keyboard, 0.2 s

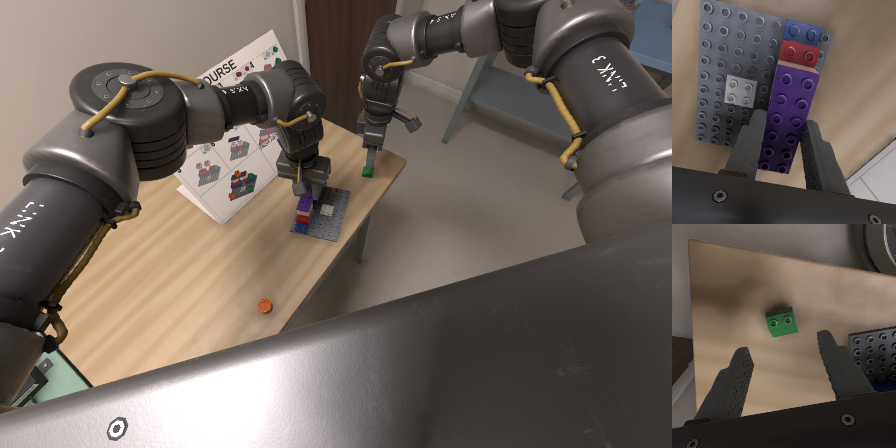R 95 594 534, 0 100 0, -21 0 -98, 56. L -71 605 415, 0 100 0, -97 0 24, 31. Camera 683, 0 88 47, 100 0 0

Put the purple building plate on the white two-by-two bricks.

L> r4 z15
